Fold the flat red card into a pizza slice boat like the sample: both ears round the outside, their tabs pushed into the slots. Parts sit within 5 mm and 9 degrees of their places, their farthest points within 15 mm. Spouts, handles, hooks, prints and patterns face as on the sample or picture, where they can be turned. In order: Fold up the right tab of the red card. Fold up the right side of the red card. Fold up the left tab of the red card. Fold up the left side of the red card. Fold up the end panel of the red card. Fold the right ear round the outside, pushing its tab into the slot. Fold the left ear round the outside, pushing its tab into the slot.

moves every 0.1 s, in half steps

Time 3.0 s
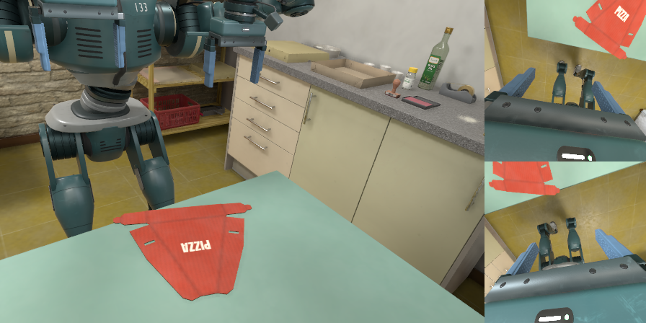C529 R434545398499600500419499442110e366503370 L500553429500600500419500442110e536509494

hold
B503502499
B510509498
B519517495
B528524493
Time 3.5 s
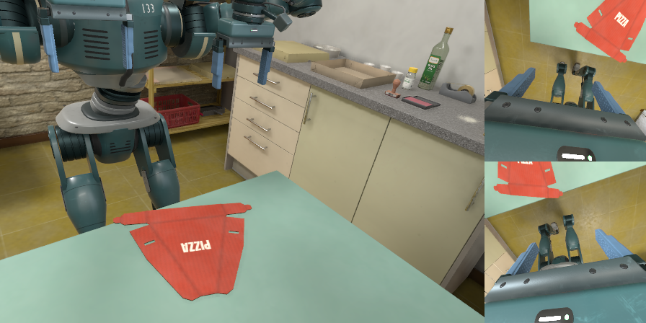C529 R440545396500600500418500443110e370503369 L506553427500600500418500443110e541509492

B533529492
B535530492
B533529492
B528524493
B520517495
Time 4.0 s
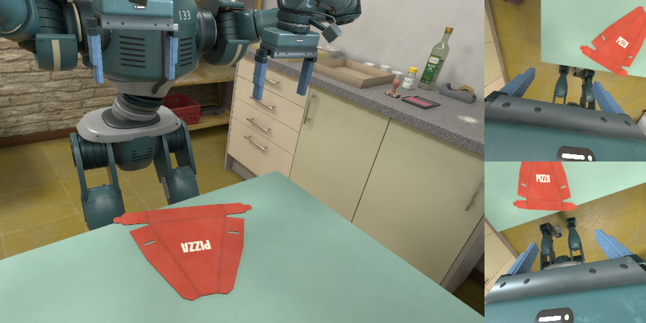C529 R460546390499600500416499445110e389503365 L527553419500600500417500445110e563509483

B510509498
hold
hold
hold
hold
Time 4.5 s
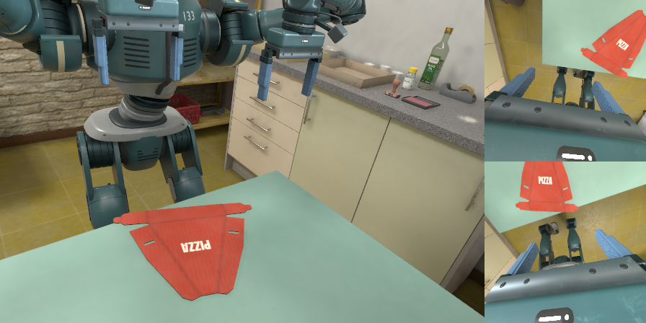C529 R461545389499600500416499445110e392503364 L528553418500600500416500445110e567509482

hold
hold
R500504500500500500460 L497502499500500500460
R496520495499502503460 L487518488498502505460
R489540489499506503460 L474536476494506511460
R483566483498510505460 L458558463492510518460
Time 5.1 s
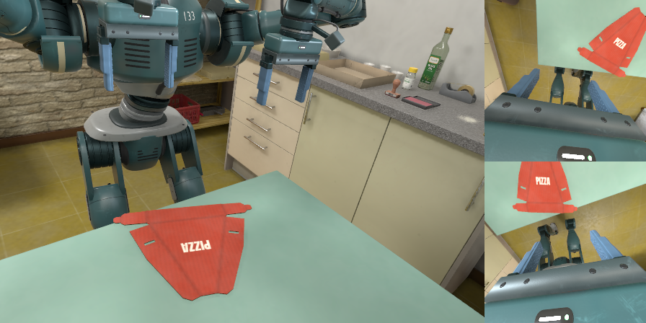C529 R460550388498600499415498447087e391505363 L525557416496600498415496447090e567511480

R479586478497512508460 L445572452490510523460
R477598474495512510460e489534487 L439582446488512526460
R477600474495512508460 L438582444487512527460
R478598476495512508460 L439582446487512527460e498552460
R478598476495514508460 L439580446487512527460e497554463
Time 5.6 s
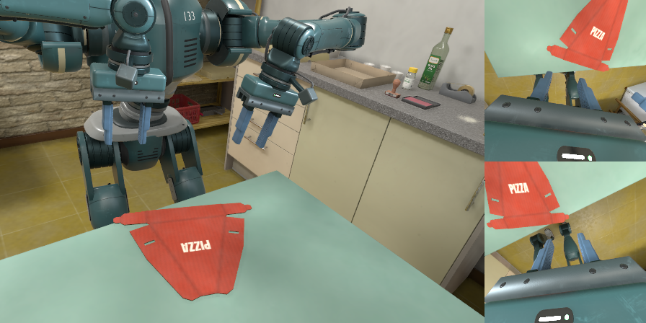C529 R454575382490599496410489457042e389515360 L509578402473596490414471458045e567524470

R476596475495514508460 L439580446486512525460e491558459
R476596475497512508467 L440582448486512525464
R478596476497512508500 L441582447486512525500
R481592477497512508500 L445580450488510524500
R488582485498508505500e511530494 L460576462490508519500
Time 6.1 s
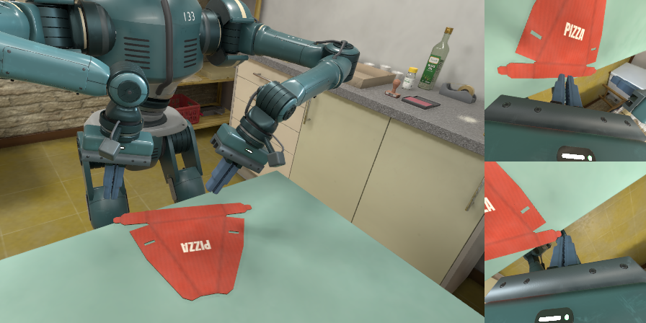C529 R448601376482598494407481468000e389527357 L493599389450585484420448471000e563542459

R493568492499504503500 L476568477494506511500
R497546497 L489550489
R500526500 L497534497
R500512500 L500518500
L501508502
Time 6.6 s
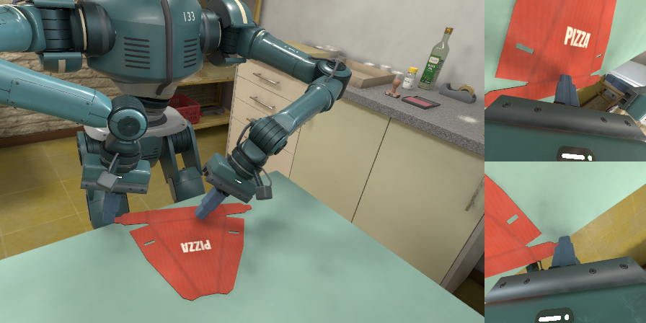C529 R447612375480598494407479470000e391532356 L490611385446582483422443475000e561551456

R500502500
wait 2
L502500499
L502502499
R500502500498500501500 L501508502
R500504500498498501500 L503514503499498503500
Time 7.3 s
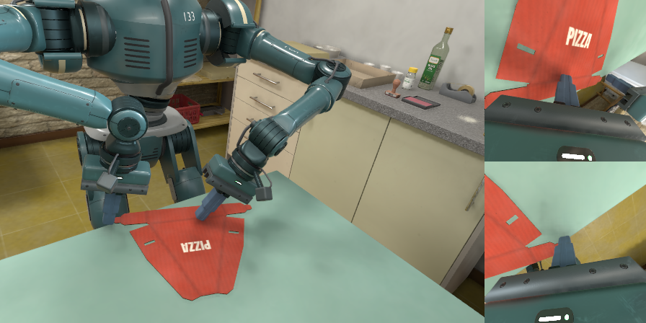C529 R447612375480598493407479470000e391532356 L490612386446582483422443475000e561552457

R500506500 L507514497
R500508500 L512508487
R499510498 L517510478
R501512497 L519512478
R502514499 L513518484
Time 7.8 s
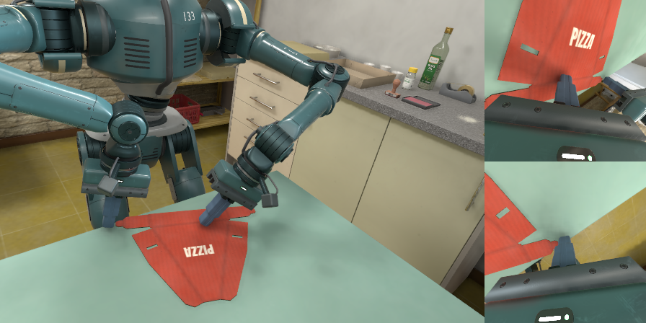C529 R447615375480598493407479469000e392533356 L493613383444581482423441475000e560553456

R502514499 L508524493501500497500
R501510497 L505524496
hold
hold
hold
R505506502500502500500
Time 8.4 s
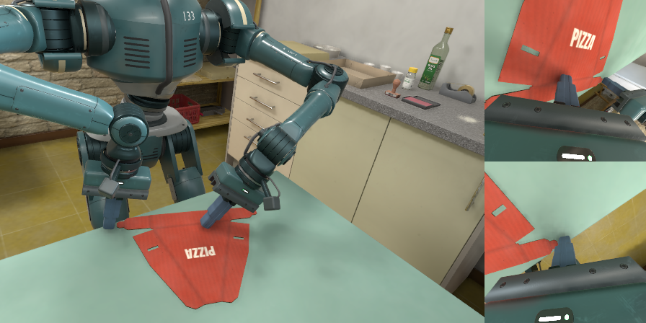C529 R447615375480598493407479469000e392533356 L493613382444581482423441475000e560554456

R508504505
R513502506502502499500
R512502504
R507496502
R507492502
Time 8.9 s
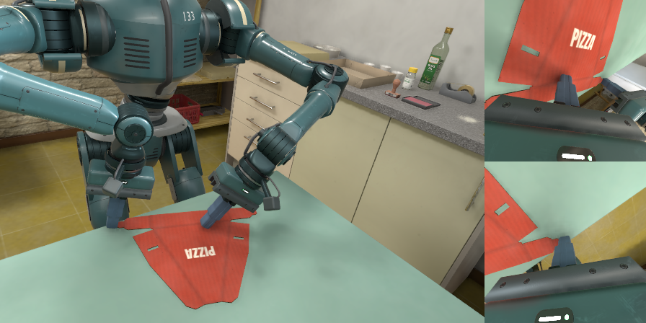C529 R448615376479598493407478471000e394534356 L493613382444581482423441475000e560554456

R510488503
R514488503
R517490504503500492500
R521494505506500487500
R521504505506498483500
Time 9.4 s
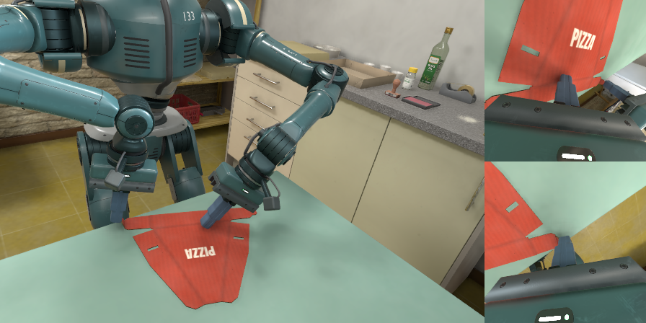C529 R451612377484598495406483471000e394532356 L493613382444581482423441475000e560554456

R519510504506500483500
R517510504506500481500
R516512502506500483500
R511514502504500488500
R508512499502500493500
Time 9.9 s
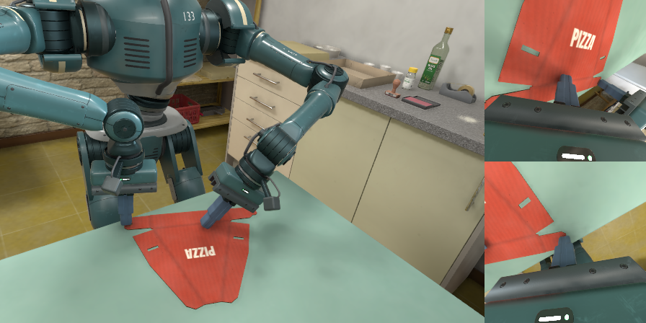C529 R455615378498600499405498470000e389536356 L493613382444581482423441475000e560554456

R504508499
R502504499
R502488499502500499500
R503472497502498499500
R507468485499484503500
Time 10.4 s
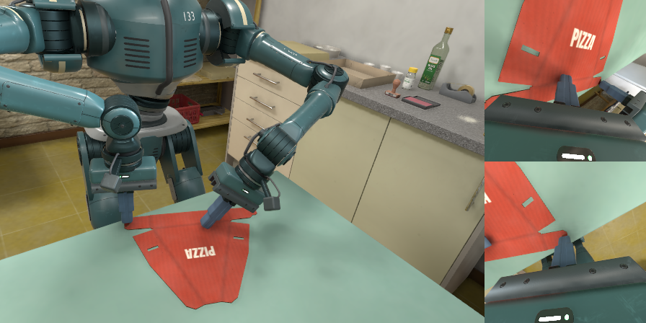C529 R455612378500600500405500469000e387535357 L493613382444581482423441475000e560554456

R512476470495470504500
R519492450493464505500e521484498
R525508437493466505500
R524520435497478503500
R520524445
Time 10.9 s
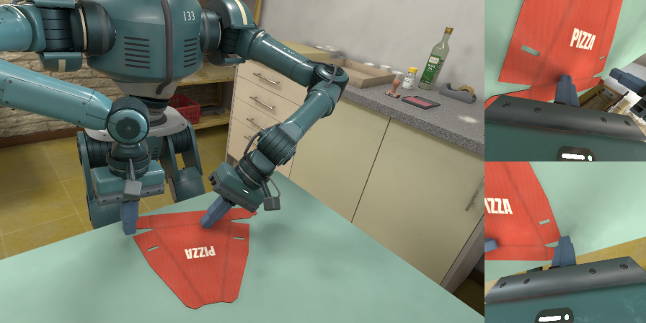C529 R460611365497600495416495445000e392532356 L493613382444581482423441475000e560554456

R512522465
R506520487
R501520497
R502516499
R501510497
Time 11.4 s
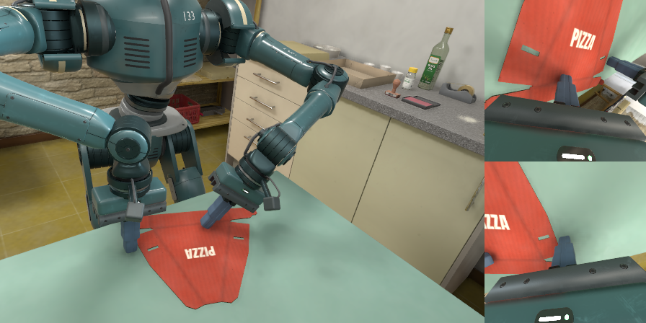C529 R462616361497600495417495445000e394535356 L493613382444581482423441475000e560554456

hold
hold
R505504502
R510504505500502500500
R513504506500502500500
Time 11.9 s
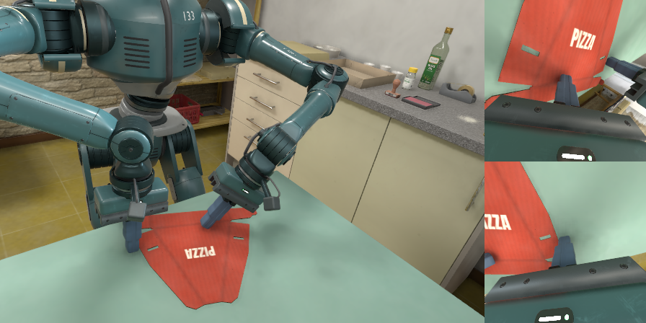C529 R463616362497600495416494446000e394535356 L493613382444581482423441475000e560554456

R510502505503502501500
R508494503514500508500
R508484505525500514500
R514474508530498512500
R519470512531498503500
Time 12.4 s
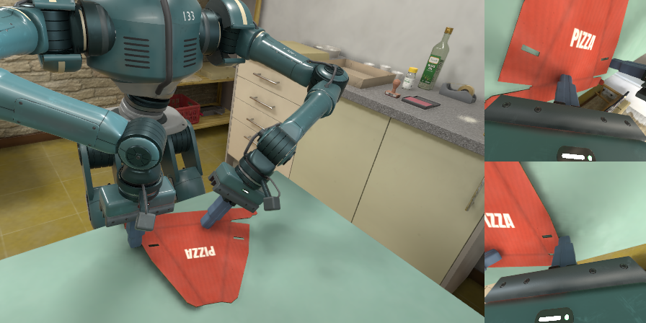C529 R464612363488599511417496445000e399535356 L493613382444581482423441475000e560554456

R523474515529498487500
R529480519524498474500
R535492523521502464500e465512503
R540502526518504463500
R538510526516506464500
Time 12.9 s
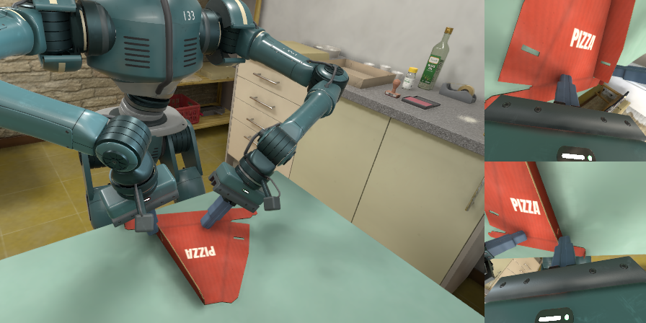C529 R471609368512595529420527447000e393538356 L493613382444581482423441475000e560554456

R537508524514506463500
R535514523507506463500
R532516522502504465500
R526520518496502474500
R521522511492500486500
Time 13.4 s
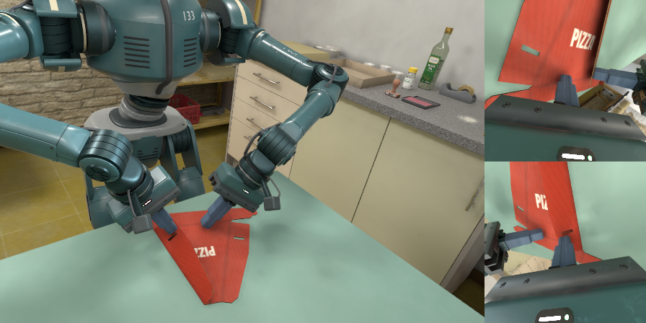C529 R479612374540587530429550450000e385545358 L493613382444581482423441475000e560554456

R514518508
R508510503499502498500
R500490500501512497500
R497468497504522494500
R493452494504528494500
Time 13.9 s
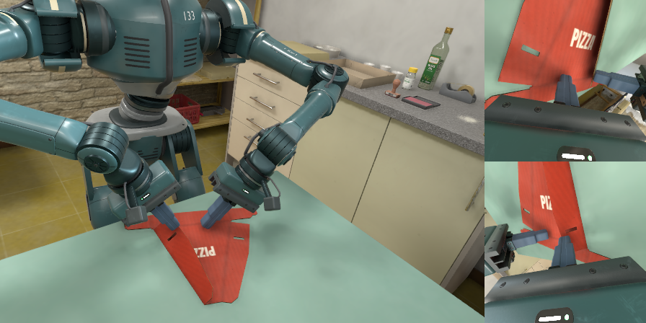C529 R479609374546585525426553458000e382544358 L493613382444581482423441475000e560554456

R495450493504530494500 L504518499
R510476505504530494500 L504504499
R524508519504528494500 L504490500502500495500
R524538529502516495500e524512495 L512478510504500483500
R517550528501506497500 L523474521508500471500
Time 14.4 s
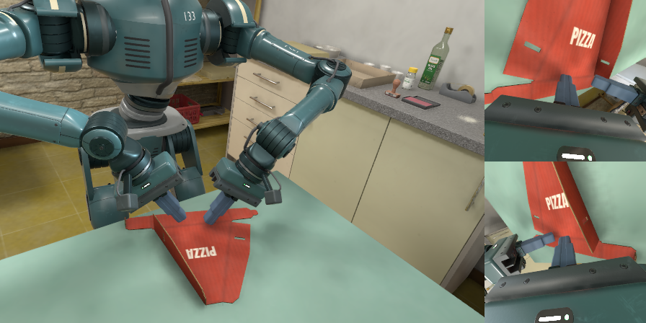C529 R483609378555582516422557476000e380543358 L495610383451586484418448474000e560551456

R508542516 L541484529511500466500e504442494
R503528503 L558498536512502465500e508448503
R500524500 L574502542512502465500
R498524501 L584504545512500463500
R500518500 L585504543510500464500
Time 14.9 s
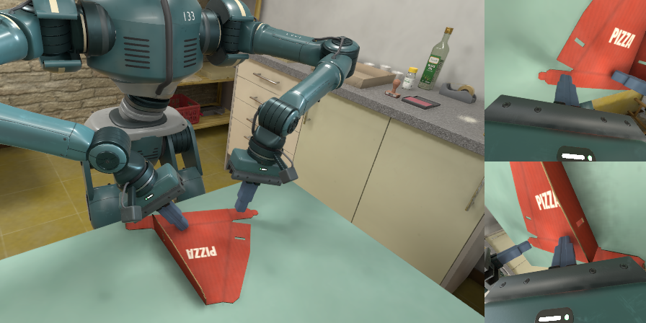C529 R484614379556581516422558476000e383547358 L513610394482598494406481470000e563538458

R498522501 L577508539512500465500
L561510530512502465500
R498522501 L541512519512502465500
L523514509512502465500
L509516501511500468500
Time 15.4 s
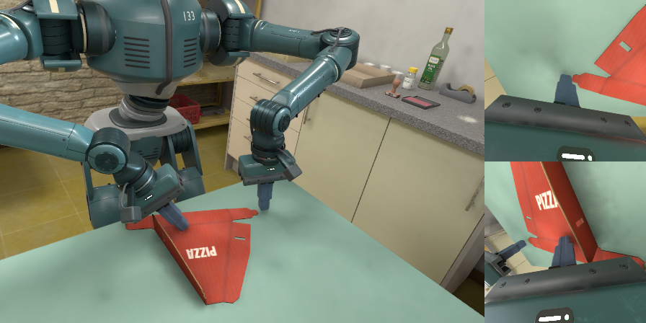C529 R484615379556581516423558476000e382547358 L525612400513599504405514471000e561532455

L501518497507500478500e472494459
L499518498
hold
hold
L497504497
L494504496501502502500
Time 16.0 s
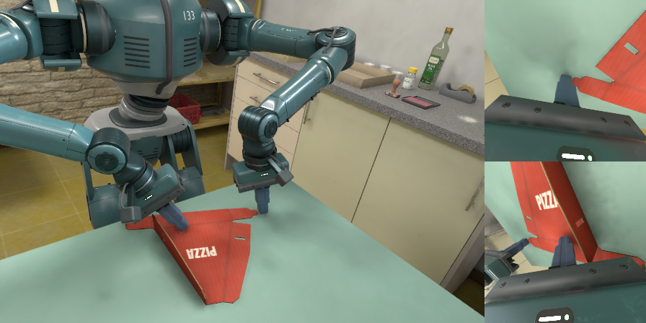C529 R484615379556581516423559476000e382547358 L525615400520598506407521471000e558532450

L492504495
L492502495
L492498497
L494492496
L492488495
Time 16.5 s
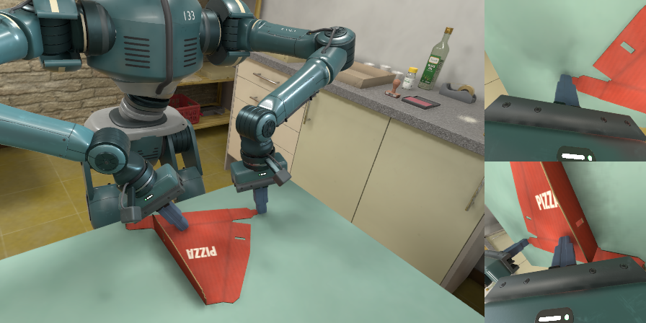C529 R484615379556581516423558476000e382547358 L524614399520598506406521472000e557531449

L487488494
L485490493498500507500
L480496493497500514500
L479504491494500519500
L480510493494500519500
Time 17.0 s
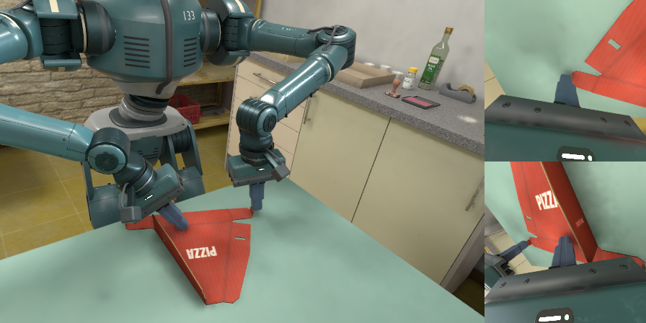C529 R484615379556581516423559476000e382547358 L520612398513599504405514472000e558532450

L483512494494500519500
L485514495494500519500
L492512495494500513500
L497510497497500508500
L499508498
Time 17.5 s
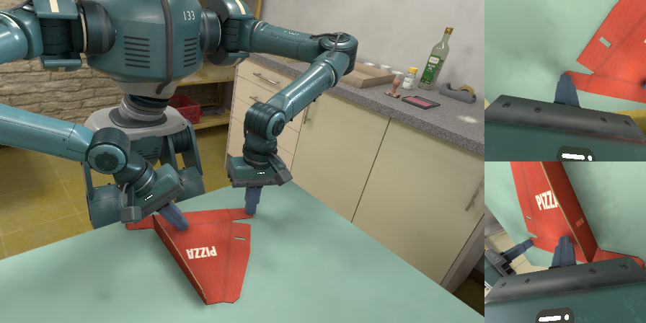C529 R484615379556581516423558476000e382547358 L517614397500600499404500471000e561535454

L499506498
L499490498
L499472496500504500500
L502468484499516496500
L508476471500528494500
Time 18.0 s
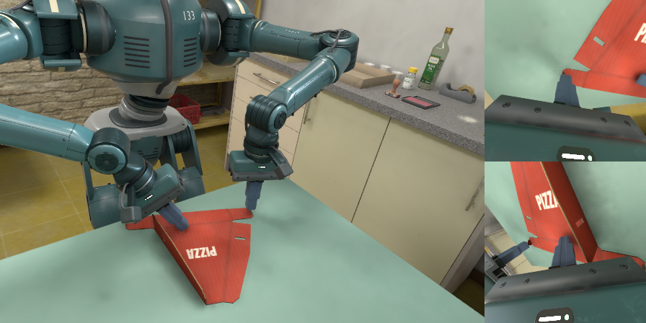C529 R484615379556581516423559476000e382547358 L517610396501600499403501476000e560533454

L513492450500536494500
L517508433500536494500
L517520433498522494500
L515524443
L511524466
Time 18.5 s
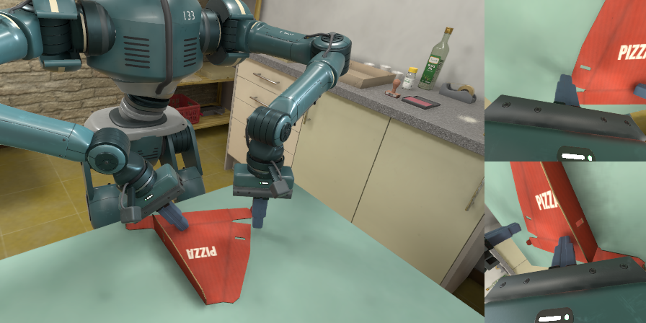C529 R484615379556581516423559476000e382547358 L521611381505600497400505499000e554535445

L506520487500500500500
L501518497
L502516499
hold
L502506499
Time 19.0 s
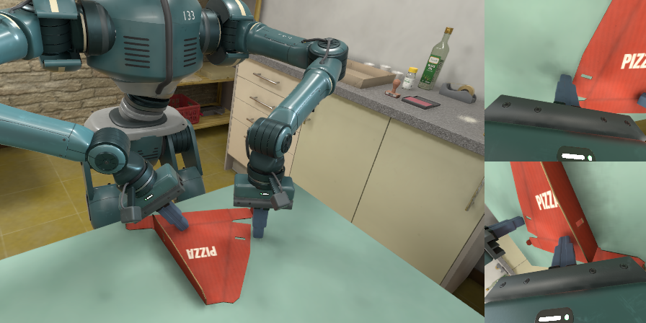C529 R484615379556581516423559476000e382547358 L521615380505600497400505499000e553538444

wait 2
L496504500
L491504499500498500500
L487504501
L489502500503500501500
L493494498515500501500
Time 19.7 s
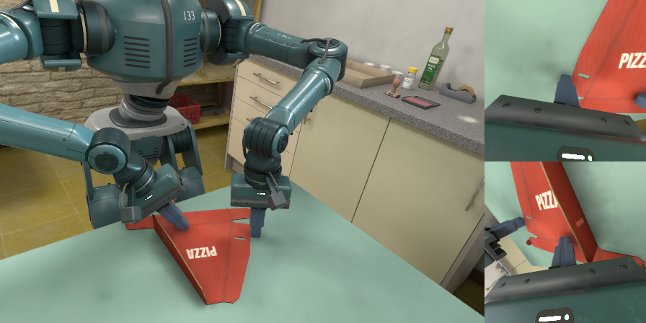C529 R484615379556581516423558476000e382547358 L520615380506600499400506498000e552538443

L493484498529500502500
L487474499533500509500
L480472499527502515500
L474474499516504526500
L468480499505502535500
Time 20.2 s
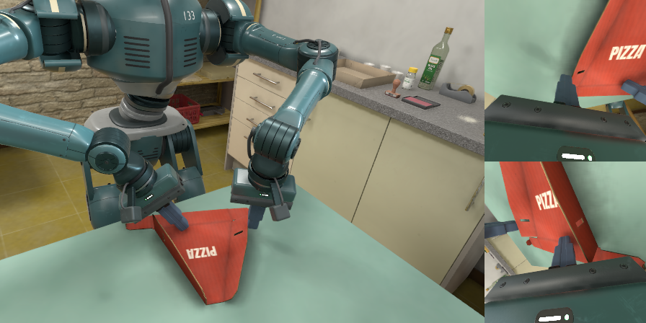C529 R484615379556581516423558476000e382547358 L517608380494598521400494500000e546538437

L460492500498498539500
L453502501494494541500
L449512500492494540500e521530522
L453510501491494538500e523528526
L457516499486496535500
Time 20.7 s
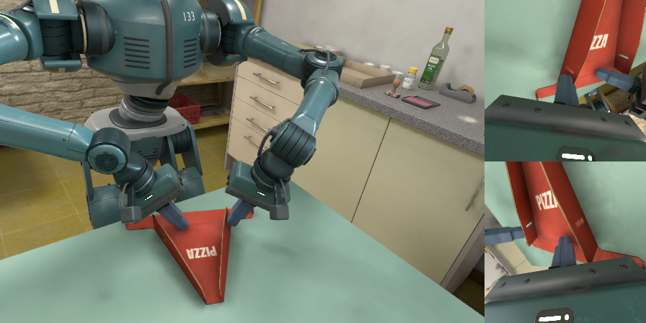C529 R484615379556581516423559476000e382547358 L506609380460591513408460498000e551545442

L461518500482498531500
L468520499482498520500
L475522501486500508500
L485518499492500501500
L493510498498498501500
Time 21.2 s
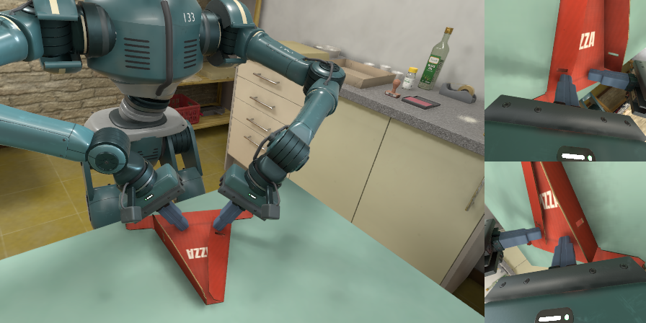C529 R484615379556581516423558476000e382548358 L500612380450587501413450503000e555551448

L497490499507486502500
L502470499514472503500
L508452499518466502500
L512448498516468502500
L507466497511480502500
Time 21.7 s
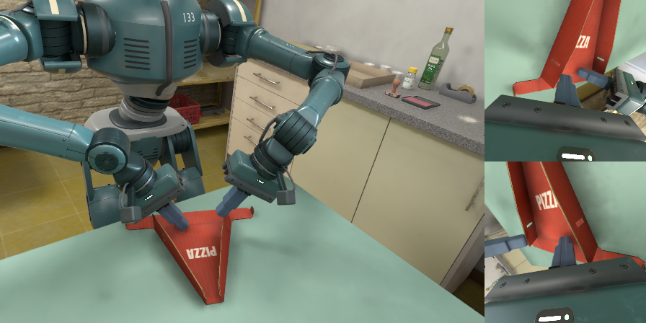C529 R484615379556581516423559476000e382548358 L501602380449586499417450476000e557546450

hold
hold
hold
hold
hold
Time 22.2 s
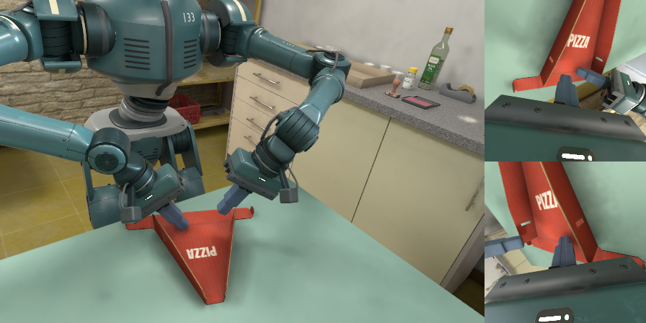C529 R484615379556581516423559476000e382548358 L501602380448586500417450475000e557546450

L503502497
L503504497
hold
hold
hold
R498508501 L496500512505484496526
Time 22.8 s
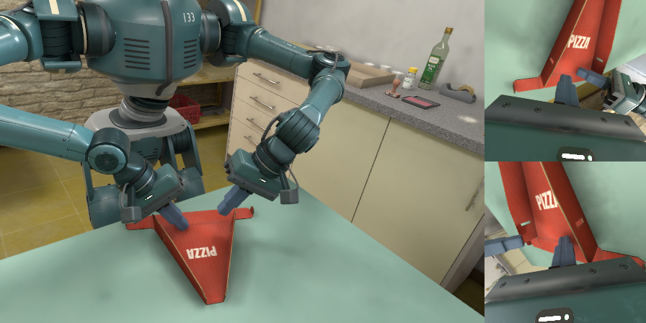C529 R484615379556581516423559476000e382548358 L501602380448586500417450475000e557546450

R498496501502502506500e506488498 L492500524508470493500
R498488501509512507500 L490498530509464490500
R500482500519522510500 L488498530511464489500
R501488497524526512500 L488500530511464489500
R505496496524528512500 L489500528512464491500
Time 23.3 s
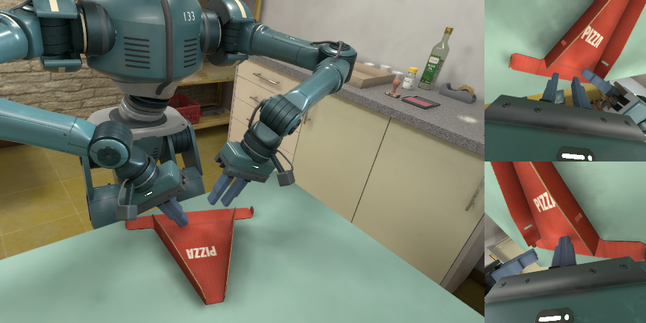C529 R484612379552583519416554493000e383545358 L499602387457590493425460446026e561539455

R506500493524528512500 L490502530512464491500
R510500492524528512500 L490504530511464489500
R513500489523528510500 L490506530511464489500e497470497
R515500488523528510500 L487508528512464491500
R514500486524528512500 L489508528512464491500
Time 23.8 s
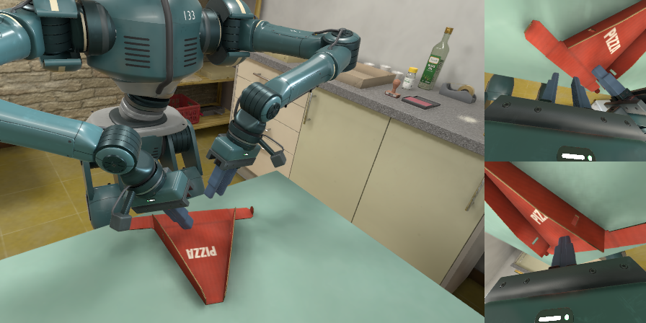C529 R486612377549584524414543527000e387546357 L496603395469594490445473421026e561532455

R516502485524528512500 L490510525511464489500
R517502487523528510500 L491510521511464489500
R515500488523528510500 L489512517513464489500
R513500489524528512500 L489512511511464489500
R511500489522528513500 L488514507512464491500
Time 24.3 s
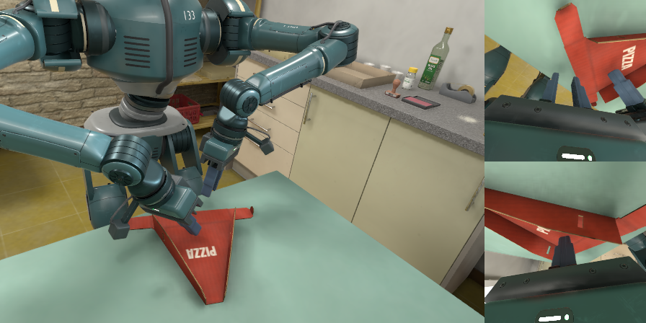C529 R490612373547583530421524556000e392547357 L493606400482598491472486405026e558529451

R508500493522528513500 L484514504512464491500e473490468
R505502496523528510500 L483514500511464489500e467488463
R503508497523528510500 L482514498511464489500
R501516497521526511500 L484516498511464489500
R502520499514518508500 L487516499511464489500
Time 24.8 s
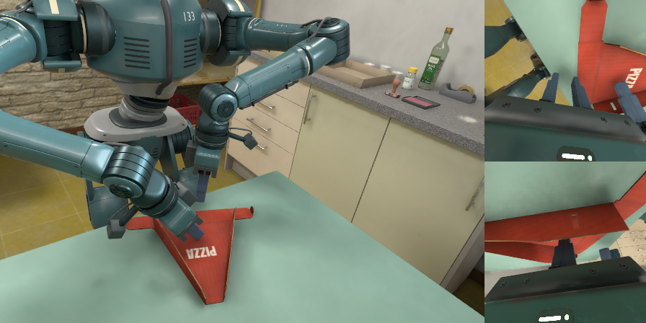C529 R492613372546581535437502578000e394549357 L489610401493600497504498400026e550527442

R500522500e504504500 L491518499511464489500
R498520501 L496518500511464489500
R498524501 L499520498510466492500
L501518497507480495500
L501514497
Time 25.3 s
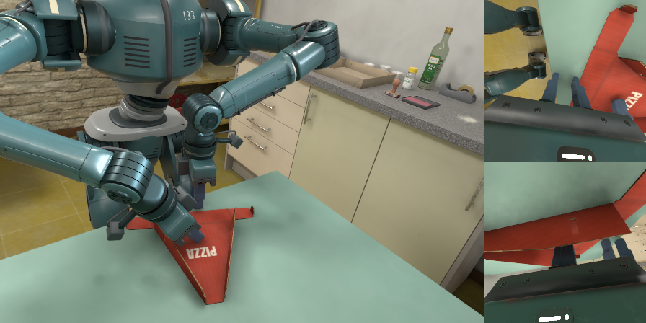C529 R492614372548580535440500580000e394549357 L487614401501600505533505406026e544529436

L501508497
R498524501 L502508499500500500500
hold
hold
L502506493
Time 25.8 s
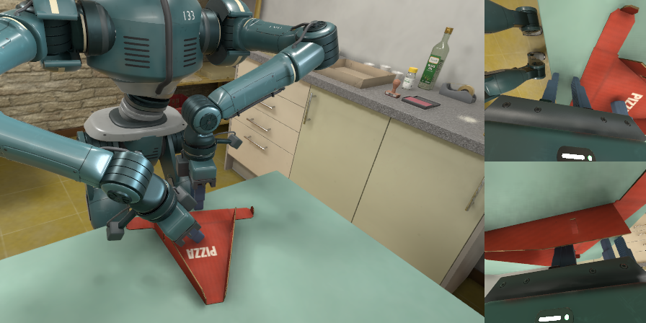C529 R492614372548580535440500580000e394549357 L487615401501600505534504406026e544529436

L504506488
L505506485
L505504485499500503500
L506496487495500515500
L505486490489500528500
